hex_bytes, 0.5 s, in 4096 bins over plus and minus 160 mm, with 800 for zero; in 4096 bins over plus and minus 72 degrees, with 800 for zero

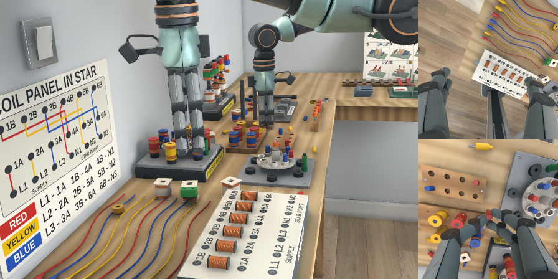R 137 390 1267, 1 100 -2, -4 -2 -100, 0, tips 0 -10 144, 12 12 147, -12 3 145. L -46 207 664, 0 100 0, -13 0 99, 126, tips 0 75 145, 12 -74 147, -12 -74 147. Base. Camera 1288, -2 32 95, 100 5 0

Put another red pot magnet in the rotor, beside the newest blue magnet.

6CDCCC8097D881B787FFF800800800800800800800800800800800800800800800000800800800800800800800800800800800800
